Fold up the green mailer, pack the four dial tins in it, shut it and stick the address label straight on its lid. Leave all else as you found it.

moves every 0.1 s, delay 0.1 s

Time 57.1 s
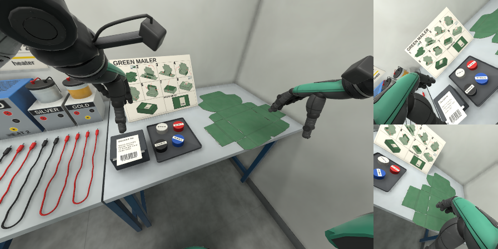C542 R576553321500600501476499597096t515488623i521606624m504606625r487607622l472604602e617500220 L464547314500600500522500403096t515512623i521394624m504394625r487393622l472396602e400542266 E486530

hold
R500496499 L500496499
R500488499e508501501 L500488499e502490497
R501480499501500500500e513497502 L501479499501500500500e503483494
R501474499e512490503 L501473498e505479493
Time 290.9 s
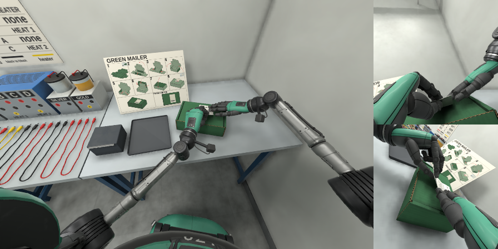C549 R549616362483598510415480549031t555604574i527644596m504656599r483646596l460623585e594574266 L520600356550548572503583444000t515460624i523450625m507448625r490457556l478458551e436604250 E508542

Rr499498502 Lt500498500i500501500m500501500
Ri500499501 Lt500501500i500499500m500499500
Rm501495506r500498502 Lt500502500m500499500
Lt500502500i500498500m500498500
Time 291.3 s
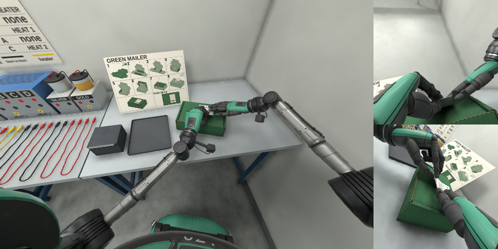C549 R549616362483598511415480549031t555604574i526644596m504656599r482645597l460623585e594574266 L520599356550548572503583444000t515461624i523449626m507447626r490457556l478458551e436604250 E508542

Rm501494506r500498502 Lt500503500i500497500m500497500
Ri500499502m501494507 Lt500506500i500492500m500493500r500501501l500501501
Rm501493507r500498502 Lt501509500i500490500m500493500r500501502
Lt501509500i500492500r500502506l501502505
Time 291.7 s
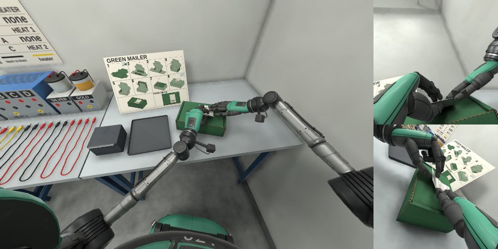C549 R549616362483598511415480549031t555604574i526644596m504655600r482645597l460623585e595574266 L520600356550548572503583444007t514466624i523445625m507442625r490457556l478459551e436604250 E508542

Ri501499501m501493508r500498503 Lt501507500r500501504l501501503
Rr500498503 Lt502504500r500502507l500500504
L500498500r500501505l500501504
Rm501493508r500498502 L500497500
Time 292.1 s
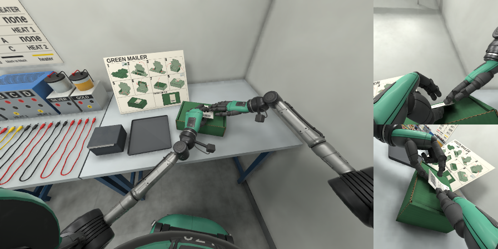C549 R549616362483598511415480549030t555604574i527643597m504655601r482645598l460623585e595574266 L520600356550548572503583444020t514473624i523438625m507439626r490460563l478460556e436604250 E508542

Rm500492508 L500497499t502500500r500500502l501501503
L500497498t502499500i501500500
Rm500492508 L498498494t502498500
Rr500499501 L496498490t502497500
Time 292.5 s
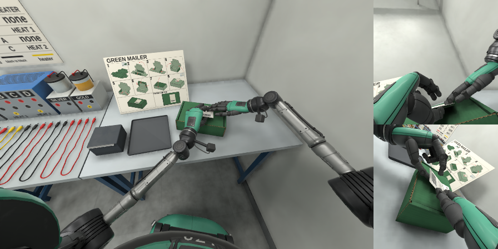C549 R549616362483598511415479549030t555604574i527643597m505654601r482644598l460623585e595574266 L520598356550548572503583444020t515473624i524438625m507438626r490460566l479461559e435604250 E508542

Rm499492508 L494498484t502497500
Ri499501500 L491499479
Rm497492509 L486498474t501498500
Rm496492509 L479496473t499498500
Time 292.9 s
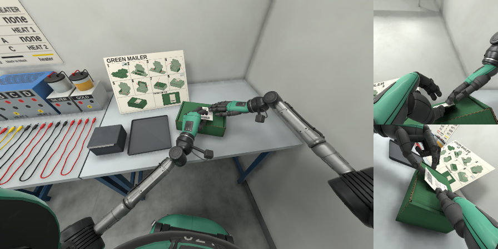C549 R549616362483598511415479548030t555604574i527644597m507654601r482644598l460623585e595574266 L517598348550548572502583444017t516471624i524438625m507438626r490460566l479461559e431604245 E508542

Ri500500499r501500501 L468493476t499498500
Ri500499500 L457491481
Rm496491509 L450489488t499499500
Rr500500499 L448487493
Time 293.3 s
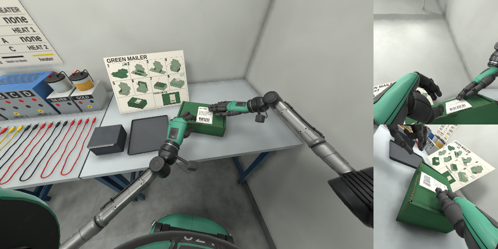C548 R549616362483598511415479548030t555604574i526643597m506654601r482645598l460623585e594574266 L502594338550548572502583444015t516469624i524438625m507438626r490460566l479461559e417601236 E508542

Ri500501500m495491509r500499500 L452487499500499500500e464478486
L460489502e474481489
L477494503e485489494
Ri500500499r500501498 Le496497498
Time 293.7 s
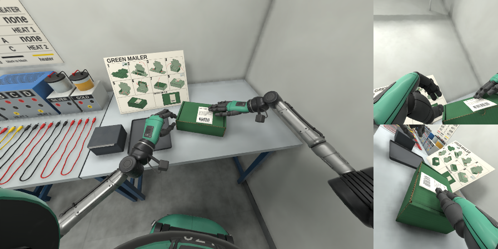C548 R549616362482598511415479548030t555604574i527644597m505653602r482643600l460623585e595574266 L483589337550548572502583444015t515468624i524438625m507438626r490460566l479461559e401591229 E508542

Ri500501498
Rr501501497
Ri500501498m495492508r501501497
Rr500501496
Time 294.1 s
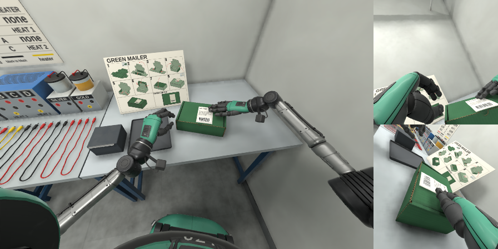C549 R549616362482598511415479548029t555604574i526643598m505653602r482644599l460623585e595574266 L483589337550548572502583444015t515468624i524438625m507438626r490460566l479461559e400590229 E508542

Rr500502496
Rr500502495 L500501502
Rr500501499
Ri501502497r500499502
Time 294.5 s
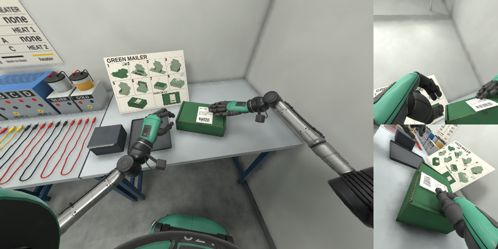C549 R549616362482598511415479548029t555604574i526642599m504653602r482646595l460623585e595574266 L483589338550548572503583444015t515468624i524438625m507438626r490460566l479461559e400591229 E508542

Rr500499503
Ri501502496
R502504501i501502496
R502502501i501502495
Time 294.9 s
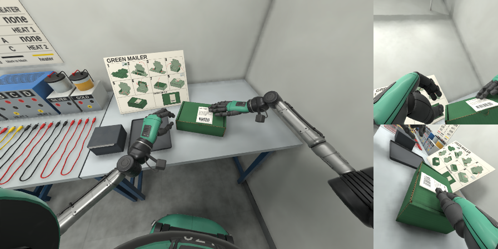C549 R549616362482598511415479548029t555604574i526642599m505653602r482645597l460623585e595574266 L483589338550548573503583444015t515468624i524438625m507438626r490460566l479461559e400591229 E508542

R503501503
R504501505i500501498m495493508
R504502505
R503502506i500499502
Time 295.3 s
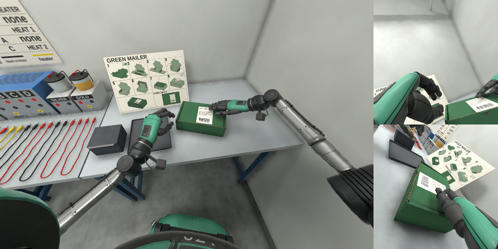C549 R550615363483598510415480548030t555604574i527644595m502653603r482645598l460623585e594573267 L483589337550548572503583444015t515468624i524438625m507438626r490460566l479461559e400591229 E508542

R503503505i500499502m498494506
R502503503m498490509
hold
Rm497493506
